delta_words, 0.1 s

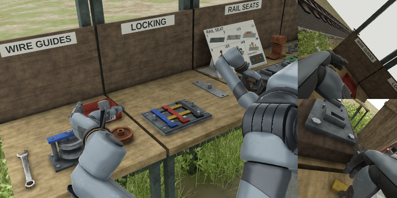R 470 620 1282, 0 100 1, 100 0 1, 40, tips 17 19 123, 26 75 124, 6 75 124, -13 40 66. L -153 356 669, 29 11 95, 96 -10 -28, 96, tips 17 13 122, 29 -106 123, 6 -107 125, -18 -107 121. Base. Camera 663, -2 44 90, 100 6 0

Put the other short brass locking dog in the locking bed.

R left 6 down 1 away 2 ccw 1 close 3t500504500i500499500m500498500r500500500 L right 0 B500500500
